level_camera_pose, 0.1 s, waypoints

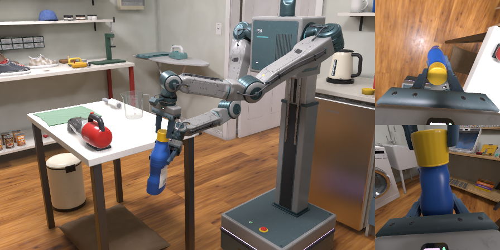R -118 575 1324, -34 25 -91, -94 -17 30, 66. L -100 459 1318, -16 99 5, -75 -16 64, 48. Camera 1389, 0 31 95, 100 1 0
R470644581466525409406483530066 L475615580484599505425484564048

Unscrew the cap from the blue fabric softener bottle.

R470643581464524410407482532055 L475614580483598505401483501038
